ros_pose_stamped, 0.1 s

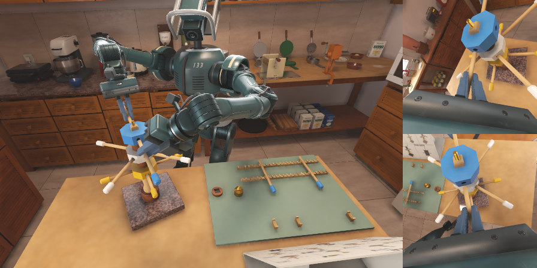R 534 54 315, 24 42 -88, 87 -50 0, 9. L 640 239 315, 28 -72 -63, -62 36 -69, 9. Base. Camera 906 600 655, -68 -46 -56, -55 84 -3
right_pose: {position: {x: 0.5343, y: 0.0542, z: 0.3150}, orientation: {x: -0.839, y: -0.485, z: -0.213, w: 0.126}}
right_gripper: {position: 0.0088}
left_pose: {position: {x: 0.6395, y: 0.2391, z: 0.3150}, orientation: {x: 0.366, y: -0.826, z: 0.429, w: 0.018}}
left_gripper: {position: 0.0088}
base: {forward: 0.0000, left: 0.0000, turn_left: 0.000}

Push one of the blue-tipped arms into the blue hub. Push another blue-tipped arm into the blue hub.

right_pose: {position: {x: 0.5391, y: 0.0629, z: 0.3152}, orientation: {x: -0.840, y: -0.481, z: -0.216, w: 0.125}}
right_gripper: {position: 0.0000}
left_pose: {position: {x: 0.6347, y: 0.2318, z: 0.3145}, orientation: {x: 0.367, y: -0.824, z: 0.432, w: 0.021}}
left_gripper: {position: 0.0003}
